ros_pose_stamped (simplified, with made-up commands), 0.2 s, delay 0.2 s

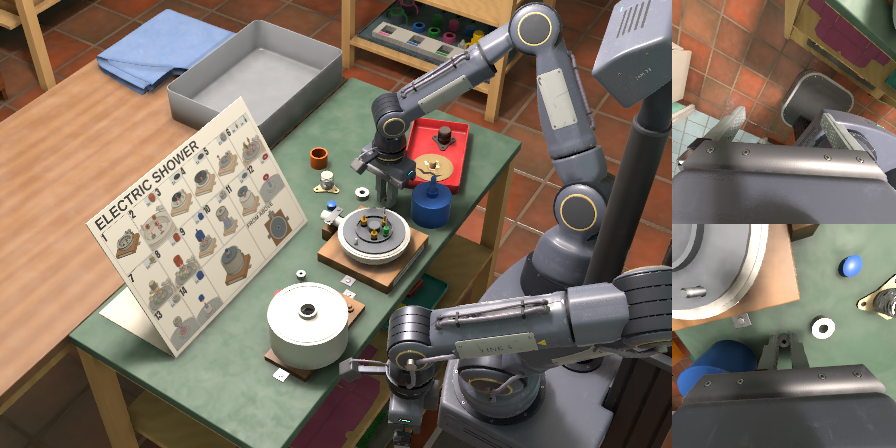R 464 -146 19, 0 -1 -100, 99 -15 0, 16. L 130 370 113, 0 0 -100, 42 -91 0, 110. Base. Camera -177 1031 1277, 39 -59 -71, -84 -55 0
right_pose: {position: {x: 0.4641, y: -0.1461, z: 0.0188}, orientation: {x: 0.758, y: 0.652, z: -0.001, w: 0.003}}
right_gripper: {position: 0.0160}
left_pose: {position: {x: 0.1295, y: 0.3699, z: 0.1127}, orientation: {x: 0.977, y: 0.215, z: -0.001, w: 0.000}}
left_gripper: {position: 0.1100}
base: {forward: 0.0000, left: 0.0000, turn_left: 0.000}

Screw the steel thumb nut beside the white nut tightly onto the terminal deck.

right_pose: {position: {x: 0.4635, y: -0.1410, z: 0.0366}, orientation: {x: 0.728, y: 0.686, z: -0.001, w: 0.002}}
right_gripper: {position: 0.0000}
left_pose: {position: {x: 0.1295, y: 0.3698, z: 0.1127}, orientation: {x: 0.977, y: 0.215, z: -0.001, w: 0.001}}
base: {forward: 0.0001, left: 0.0001, turn_left: 0.001}
